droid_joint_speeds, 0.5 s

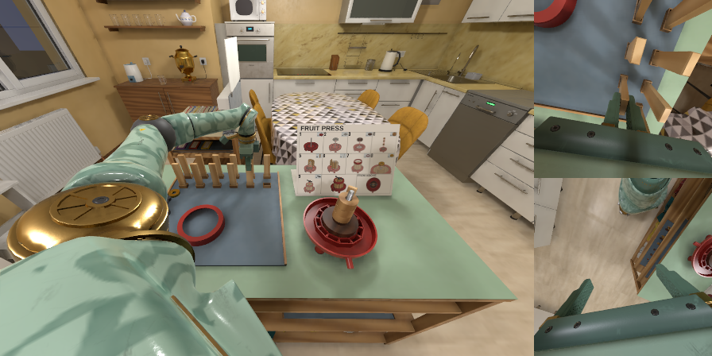R joints 132 59 -93 115 -112 133 -170, 390 -271 378, 0 0 -100, 0 100 0, 110. L joints 79 75 -78 73 -124 100 107, 462 574 123, 0 1 -100, 65 76 0, 12. Torso joints 309. Base. Head 50 40. Camera 132 65 564, 49 59 -64, 76 -64 0

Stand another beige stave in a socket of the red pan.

[0.00, 0.00, 0.00, 0.00, 0.00, 0.00, 0.00, 0.00, 0.06, 0.01, 0.00, 0.03, -0.05, 0.09, -0.02, 1.00, 0.000, 0.000, 0.000, 0.000, 0.00, 0.00]
